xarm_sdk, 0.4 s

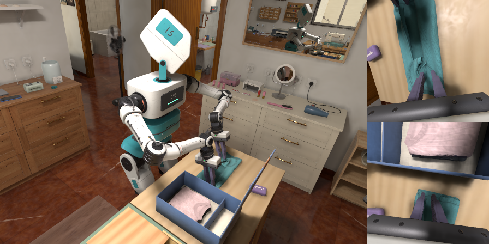R 475 -75 27, 24 0 -97, -97 1 -24, 20. L 426 159 39, 34 -1 -94, -94 1 -34, 22. Base. Camera 839 -940 924, -47 73 -50, 82 58 6
right.set_servo_cartesian([475.2, -74.7, 26.8, -166.2, 0.0, -90.8])
right.set_gripper_position(132)
left.set_servo_cartesian([426.0, 158.6, 38.8, -160.1, 0.0, -90.9])
left.set_gripper_position(148)
base.move(0.0, 0.0, 0.0)

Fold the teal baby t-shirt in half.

right.set_servo_cartesian([450.8, -74.6, 34.4, -172.2, -0.1, -90.8])
left.set_servo_cartesian([398.1, 158.8, 42.3, -168.1, -0.2, -90.8])
base.move(-0.2, 0.0, 0.0)
